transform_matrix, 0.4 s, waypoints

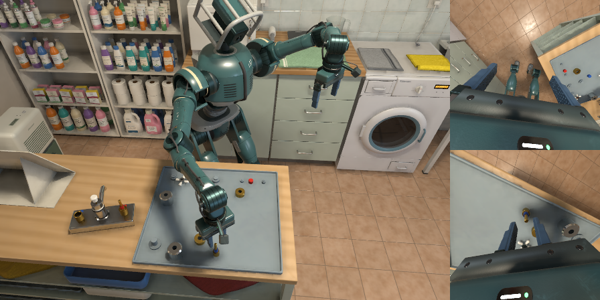R 565 -516 960, -1 0 -100, -16 -99 0, 34. L 494 86 1191, 0 0 -100, 0 -100 0, 110. Base. Camera 995 -834 1837, -56 48 -68, 66 75 -2
right matrix: 0.986 -0.164 -0.007 0.565 -0.164 -0.987 -0.001 -0.516 -0.006 0.002 -1.000 0.960; gripper: 0.034
left matrix: 1.000 0.000 0.000 0.494 0.000 -1.000 0.000 0.086 0.000 0.000 -1.000 1.191; gripper: 0.110
base: 0.000 0.000 0.000

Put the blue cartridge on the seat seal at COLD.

right matrix: 0.986 -0.165 -0.005 0.561 -0.165 -0.986 -0.001 -0.519 -0.005 0.001 -1.000 0.902
